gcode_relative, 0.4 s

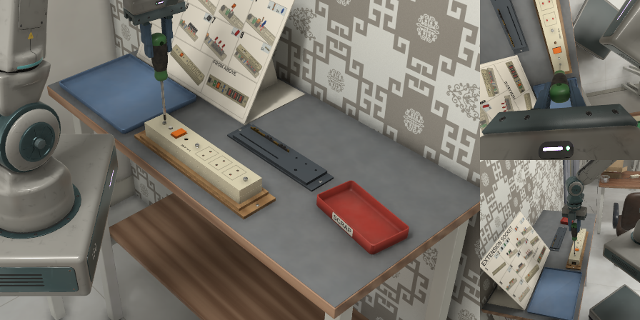R 251 353 230, 0 0 -100, -83 -55 0, 31. Base. Camera 434 -976 951, -1 80 -60, 100 1 -1

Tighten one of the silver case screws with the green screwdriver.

G91 G1 X1.3 Y1.2 Z-0.6 A-0.3 B0.4 C49.4 S21.7
